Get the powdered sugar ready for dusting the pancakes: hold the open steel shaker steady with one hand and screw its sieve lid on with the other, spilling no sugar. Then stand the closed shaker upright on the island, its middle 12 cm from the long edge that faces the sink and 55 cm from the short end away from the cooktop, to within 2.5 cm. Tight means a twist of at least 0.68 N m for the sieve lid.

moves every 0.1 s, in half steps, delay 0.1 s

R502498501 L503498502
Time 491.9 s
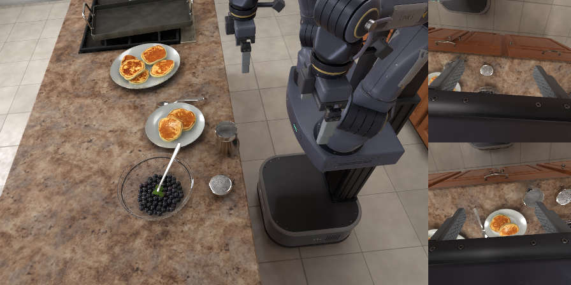C553 R513643433500600500508500400110e556592498 L544624357500600500508500400110e608587398

Le507502490
Le514504473
Le518506464
Le518506461
R503500502 Le517506463
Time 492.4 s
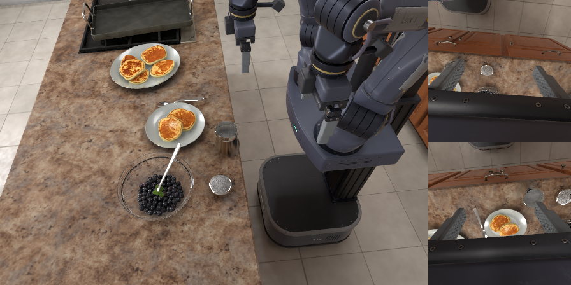C553 R513643433500600500508500400110e556592497 L545624357500600500508500400110e610588394

Le514506466
Le511508466
Le510508468
Le509508470
Le507506473
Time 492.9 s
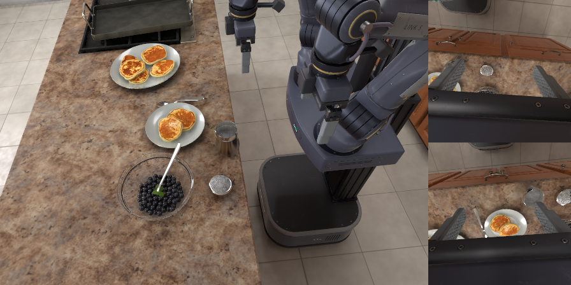C553 R513643433500600500508500400110e556592498 L545624357500600500508500400110e614590385

Le507508473
Le504508473
Le504508473
Le503508475
Le503508475
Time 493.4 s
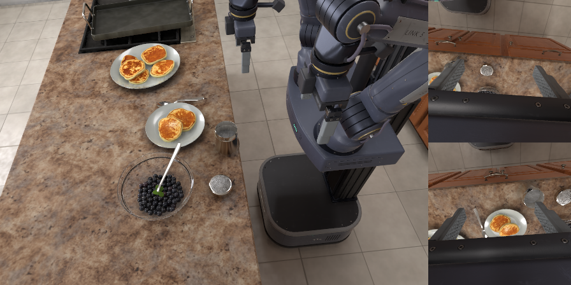C553 R513643433500600500508500400110e556592498 L545624357500600500508500400110e615592378

Le502508477
R502500501498502499500 L499500502500498500490e501508478
R502510501492510494500 L487512505500484500500e493504485
R502524501483522486500 L471526509499464502500
R502538501473534479500 L458540512499448502500
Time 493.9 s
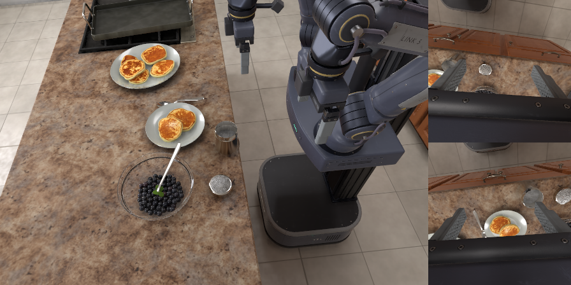C553 R513644433503600496503496400110e556592498 L543625358500600500516500401100e615593372

R501544498468542475500 L448548512500438500500
R502546497467544474500 L444552514500432500500
R501548496466544471500 L442554513500430500500
R499548494465544470500 L445556512499428502500
R497546493464546472500 L445556512499428502500
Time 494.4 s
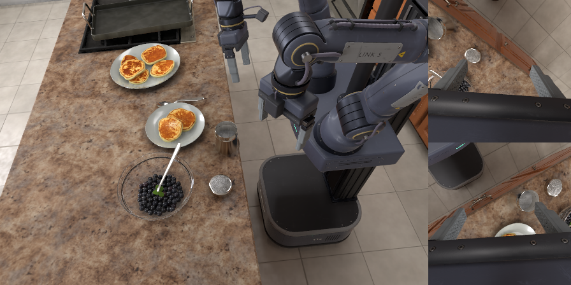C553 R513656431519592465464473411110e556592507 L528639360501600500567499426100e606592372

R497542493465544473500 L448556512500432503500
R497544493465546473500 L446558514500430503500
R494544491465544473500 L448556512500430500500
R494544491465544473500 L449558510500430500500
R492544490466544471500 L449562510499430502500
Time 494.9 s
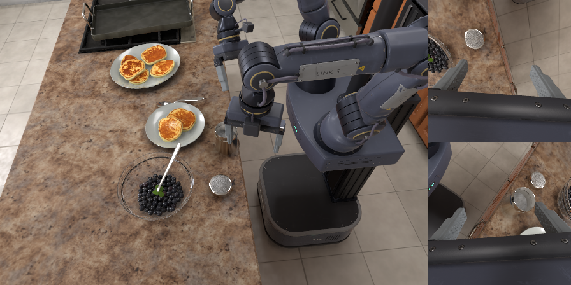C553 R511668429518571432426464443110e555594515 L514654363501600500598499479100e593591370

R492542490466544471500 L453562511499430502500
R491540489465544473500 L456564510500430503500
R489542488465546473500 L457566509500428503500
R489542485465546473500 L460568508500430500500
R489540485465544473500 L464568509500432500500
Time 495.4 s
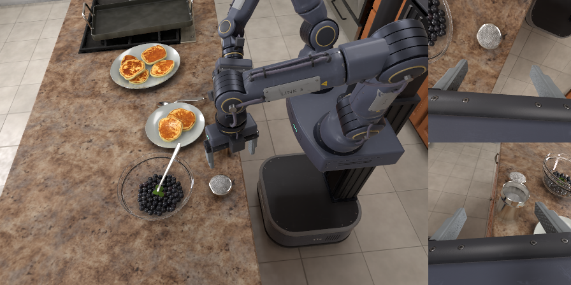C553 R508680426500544410404476488110e547599521 L502671365500600500591500541100e579593369

R488536486467540474500 L473566508499436502500
R489532488470538476500e436550501 L482562505499442502500
R491526489477532481500 L490552503500452503500
R492518490485524487500 L494536501500466503500
R495510497490514493500 L499520502500480500500
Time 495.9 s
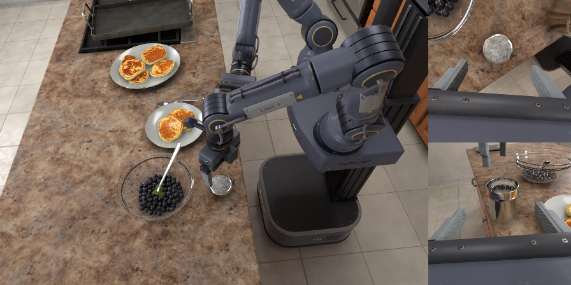C553 R505688422477523405403497523110e531611523 L496687366500600500560500580100e568596370

hold
hold
hold
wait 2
L504498501
R503498500 L504496501
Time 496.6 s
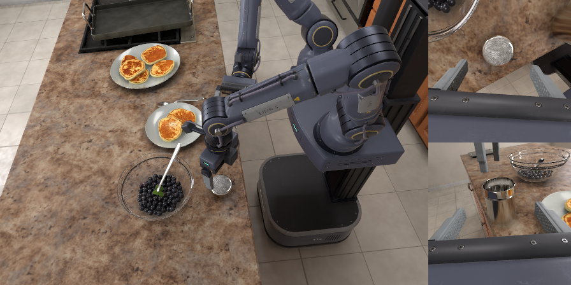C553 R505689422474521406404500527110e528614522 L495688366501600500556500583100e566596370

hold
hold
hold
R498510489 L499512502
R494522474 L497526500
R490528456 L496542499502500501500
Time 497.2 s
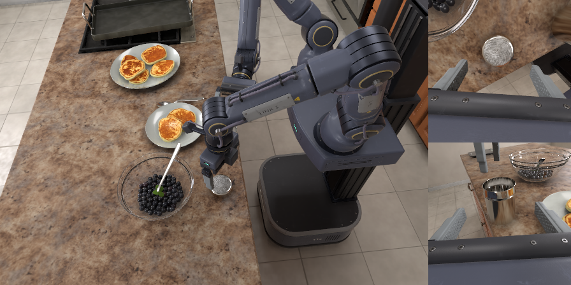C553 R505690420474521406404500526110e527614521 L495690367501600500556500583100e566597370

R488528448 L498546499500500503500
R487524442 L500550500
R486520444501500498482 L500548500
R485516448 L502544501
R488512458500500500460 L502536501500500500460
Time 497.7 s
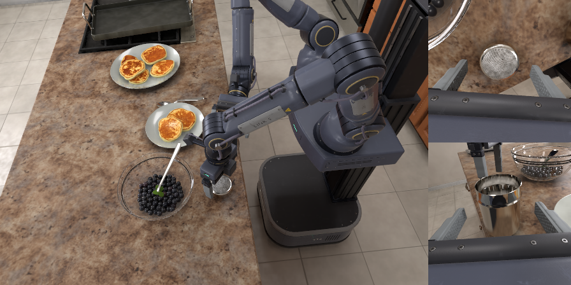C553 R501697406475521406403501526110e518622510 L494702366500600500556500583100e561599369

R493508468502500501460 L502526501500500500460
R496506478502500501460 L502518501500500500460
R498502489 L503508502
hold
R502498501 L502498501500500500460
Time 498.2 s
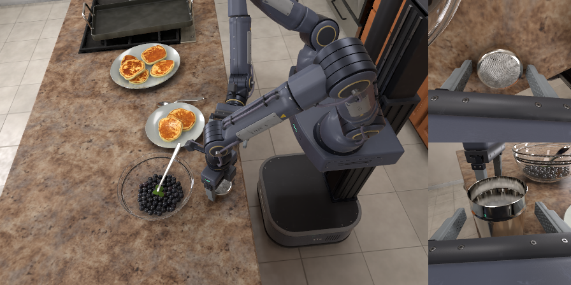C553 R499699399475522406403500526110e516625503 L495708366500600500556500583079e557601369

L502498501500500500460
R502498501498500499460 L502498501500500500490
R502498501498500499460 L503498502499500502490
R502498501500500500460 L502498501499500502490
R503498502499500502460
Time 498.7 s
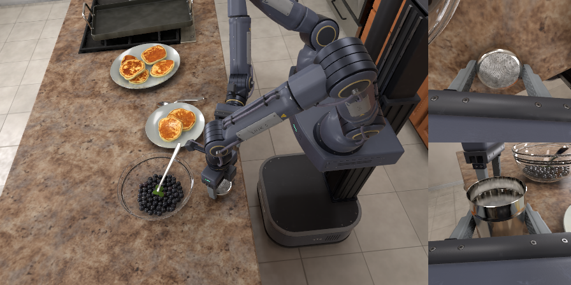C553 R499699399475521406403501526070e515625503 L495708366499600500556500583072e557601369

R503498502499500502460
R502498501500500500490
R502498501502500501490
R502498501500500500490
L502494501
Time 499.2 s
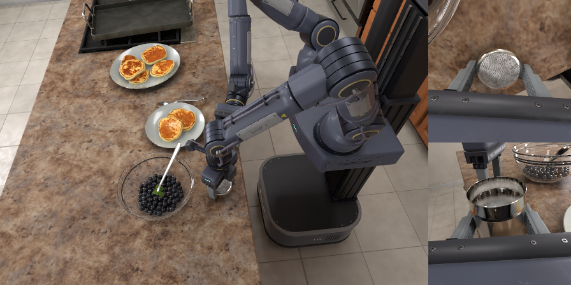C553 R499699399474521406403500526068e516625503 L495708366499600500556500583072e557601369

L503470502501504498500
L502442504501508498500
L501416506503512500500
L503404510504512498500
L505400523502514497500
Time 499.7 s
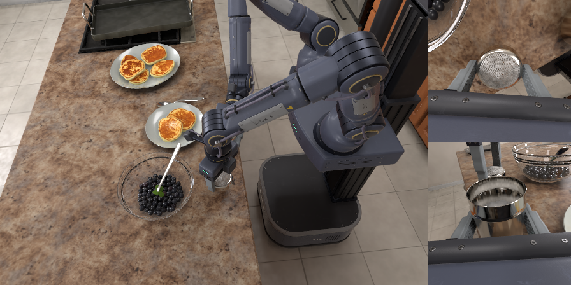C553 R499699399475521406403500526068e515625503 L495695367500600501561499579072e562599369

L509410543502514497500
L512436570502514497500
L513462590502512497500
L515486604502514497500
L515500601502514497500
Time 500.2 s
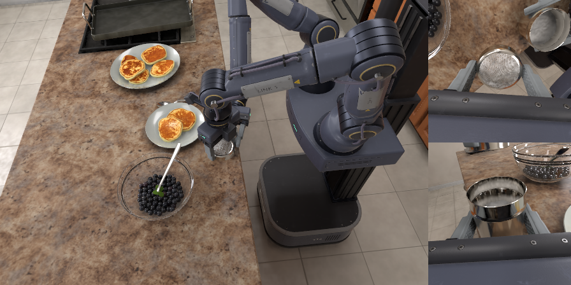C553 R499699399475521406403500526068e515625503 L497678382503600503570496572072e569595373

L515512596504512498500
L513518582503510500500
L511522561501508498500
L507522542501508498500
L505514521
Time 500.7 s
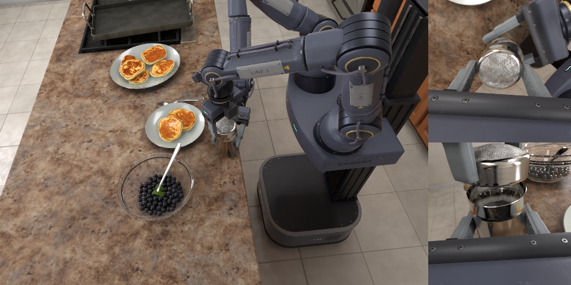C553 R499699400475521406403500526068e515625503 L499682403505600504576493564072e566594377

L504506505
hold
hold
hold
L502502501
L503506500
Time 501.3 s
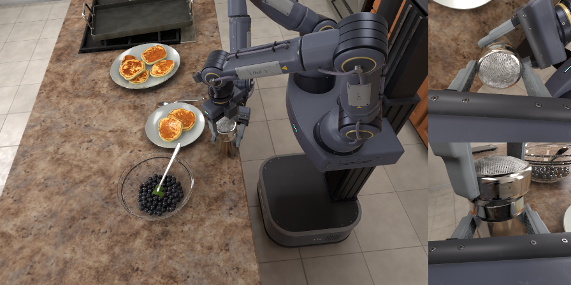C553 R499699400475521406403500526068e515625503 L499684404506600505577493563072e565594378

L503508500
L503506500
L503504502
L507504505
L508502506
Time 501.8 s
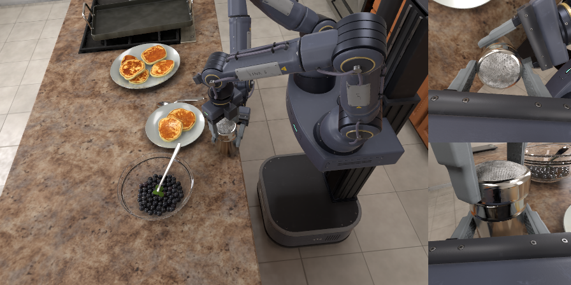C553 R499699400475521406403500526068e515625503 L499685404506600504577493563072e564595378

L510502507
L508502506503508500500
L507502505503514500500
L505502503503518500500
R500498500500500500500 L505502503502520501500
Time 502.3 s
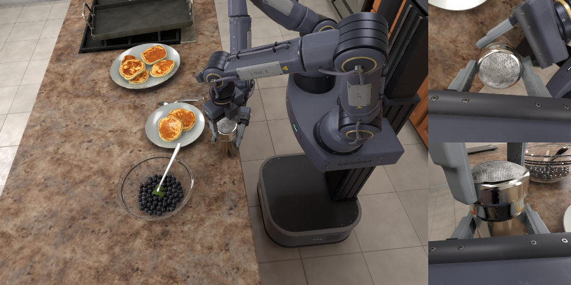C553 R499699400474521406404500526068e516625503 L500685404505600504581493559072e565594378

L505502503502522501500
L504500505502522501500
L503500502503520500500
L503502502503520500500
R502498501500500500500 L502498501500500500500
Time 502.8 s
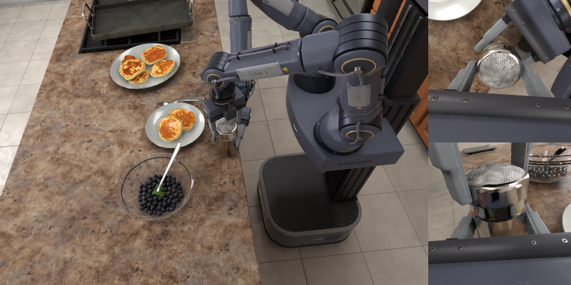C553 R499699400473521406404500528068e516624503 L500686404505600505589493546072e565595377

hold
hold
hold
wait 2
L503502500497494505500
L503510500491488509500
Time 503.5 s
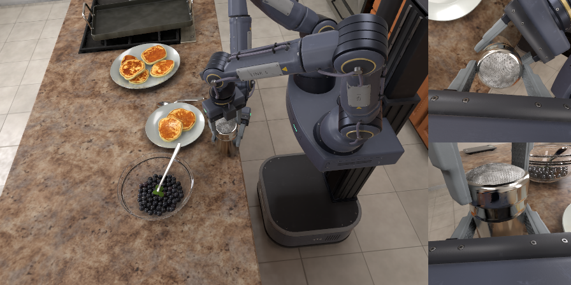C553 R499699400474521406404500527068e516624503 L500686404505600505589493546072e564595377

L503514500490488510500
hold
L502502501
L502506501
L502510501
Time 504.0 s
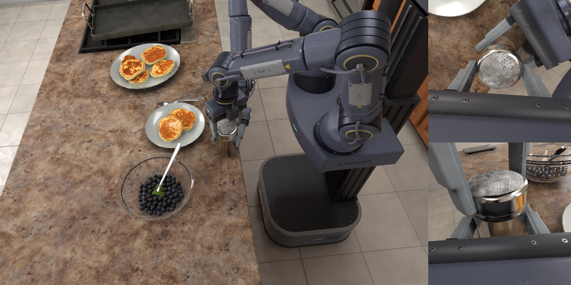C553 R499699400473521406404500527068e516624503 L500688404500600500586500552072e566594378

L503512500
hold
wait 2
L504510501500506500500
L504508501500534500500
L504506501499564502500
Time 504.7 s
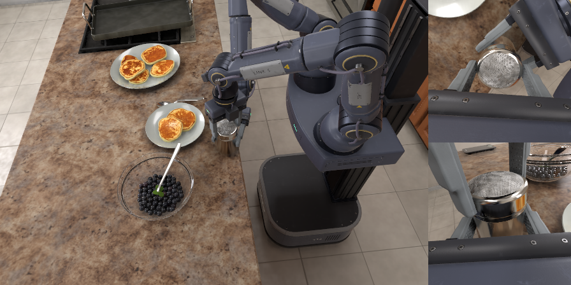C553 R499699400473521406404500528068e516624503 L500688405500600500587500549072e565594378

L503506500500586500500
L503504500500594500500
L503504500500598500500
L503504502499602502500
L502504501499600502500
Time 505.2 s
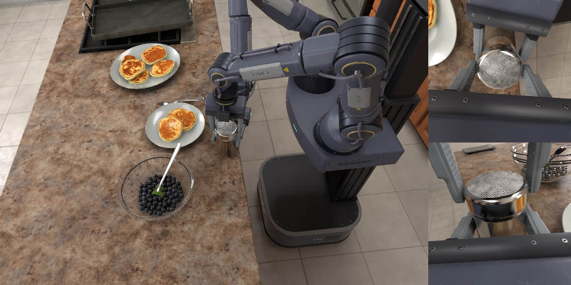C553 R499699400473521406404500528068e516624503 L500688404500600500596500473072e565595376

L502504501500598500500
L502504501500602500500
L502504501500602500500
L503504502500600500500
L502504501500600500500
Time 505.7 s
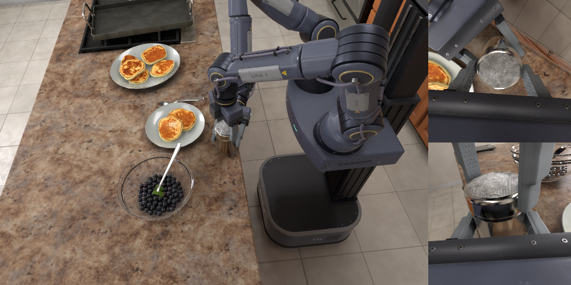C553 R499699400473521406404500528068e516624503 L500688404500600500542500409072e564597372

L503504502502600501500
R503498500 L503504502502596501500
L503504502500590500500
L502506501500576500500
L502504501500560500500
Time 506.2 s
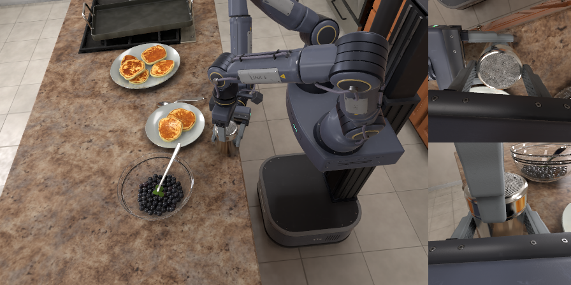C553 R499699400473521406404500528068e516624503 L500688404500600500463500407072e563598369

L503504502502550501500
L503504502502538501500
L503504502500534500500
L502506501500534500500
R503498500 L502504501500534500500
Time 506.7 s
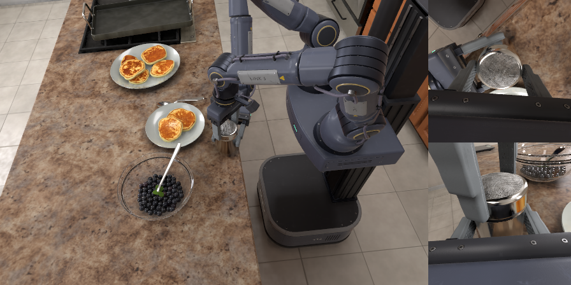C553 R499699400472521406404500529068e516624502 L500689405500600500433500426072e562599368

L504504501500534500500
L504504501500530500500
L504506501500526500500
R502498501500500500500 L502498501500500500500
hold
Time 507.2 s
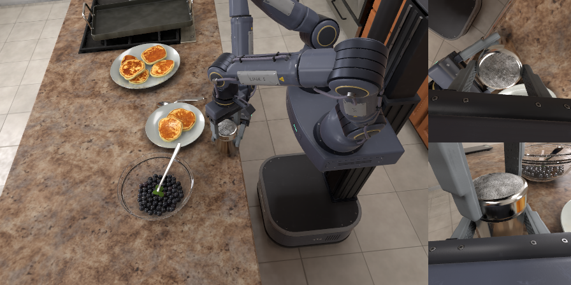C553 R499699400470521407405500531068e516624501 L500689405500600500420500440072e562600367

hold
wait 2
R502498501500502500513
hold
L502498501500496500500
hold
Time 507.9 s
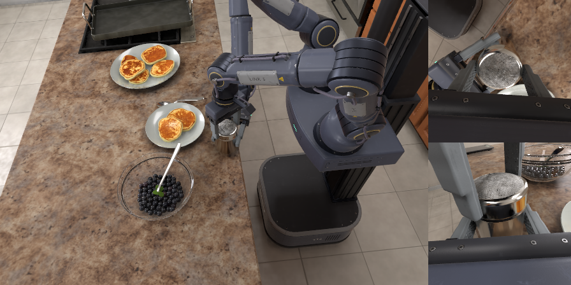C553 R499699400471521407404500530070e516624502 L500689405500600500422500438072e562600367

R502500501500500500530
R505496513 L502488490
R513492531 L500474473
R517484549 L499466446
R519480560 L498466416
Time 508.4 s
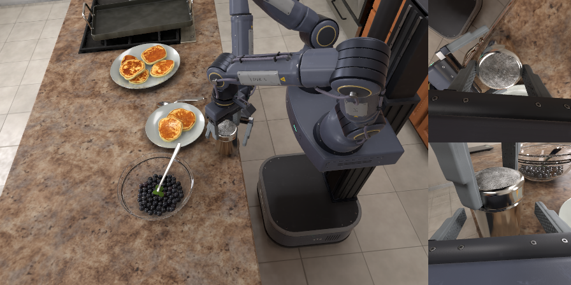C553 R499698403471521407405500530110e517623504 L500687402500600500423500436072e564599367

R519474563 L498474396
R519470563 L496482392
R516466558 L494488391499500502500
R515466552 L492492389
R512470538 L493494392
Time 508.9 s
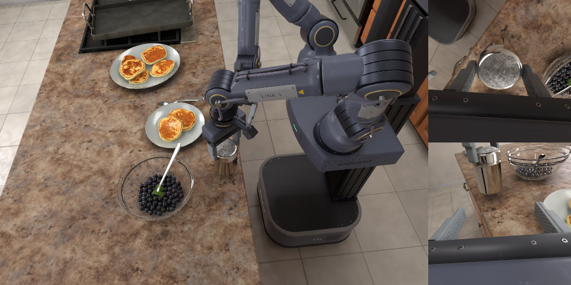C553 R504692418471522407405500530110e526615517 L499681377500600500423500437072e572598362

R509476526 L490496393
R504484515 L487498390
R503492507 L484498391
L483498392
L479500395
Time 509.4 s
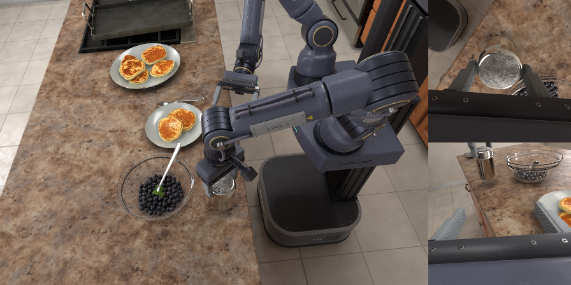C553 R505687424471522407405500530110e532610523 L496681349500600500423500437072e571601357

L478504396
L474508398e460548460
L473516410
L475522428
L482526453
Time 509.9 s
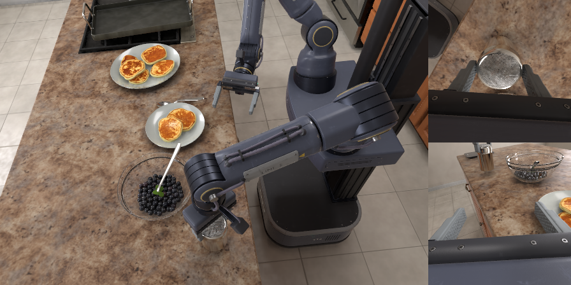C553 R505687424471522407405500530110e532610523 L489683323500600501423500436072e562611348

L490528473
L496520492
hold
hold
hold
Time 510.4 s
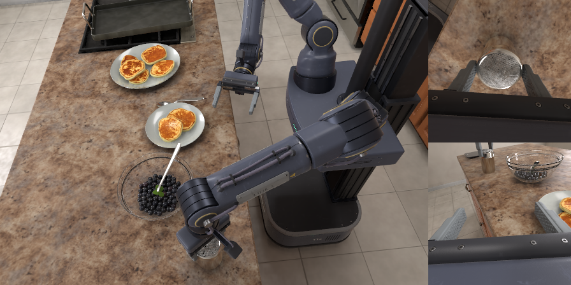C553 R505687424471522407405500530110e532610523 L486689315500600500423500436072e558617345

hold
L500500503500502500513
hold
hold
hold
L503498502
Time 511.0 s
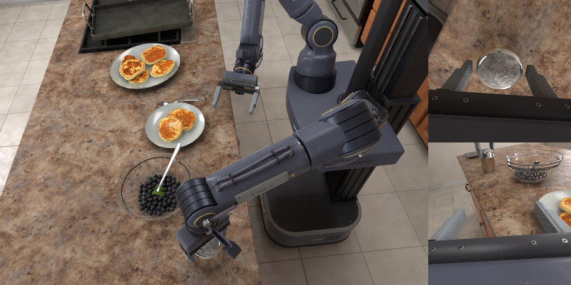C553 R505687424471522407405500530110e532610523 L486689315500600500422500437085e558617345

hold
L503492502500500500515
L502476501
L503454502
L506430502
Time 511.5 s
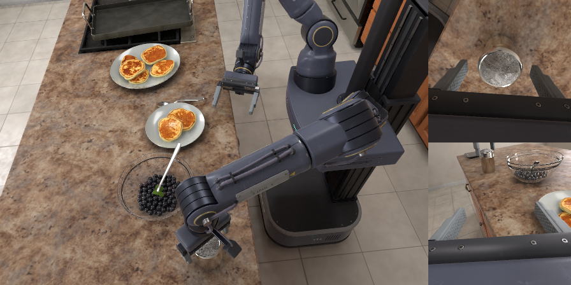C553 R505687424471522407405500530110e532610523 L486686315500600500422500437100e558617346

L510414502
L515408503
L519412504
L522434503
L520454502
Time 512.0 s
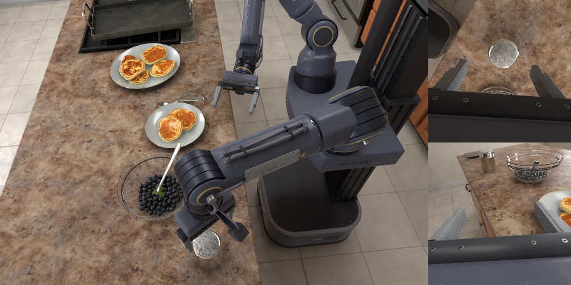C553 R505687424471521407405500530110e532610523 L489665316500600500422500437100e560612349

L513476502
hold
hold
hold
hold
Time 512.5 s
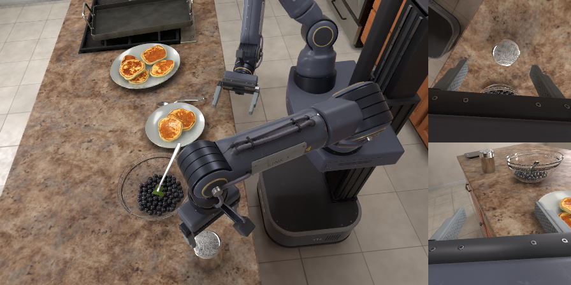C553 R505687424471522407405500530110e532610523 L491661316500600500422500437100e561611350

hold
hold
hold
hold
hold
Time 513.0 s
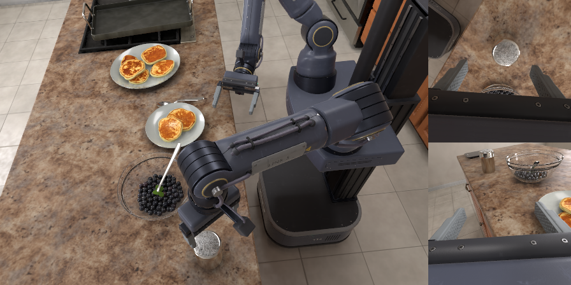C553 R505687424471522407405500530110e532610523 L491661316500600500422500437100e561611350

done
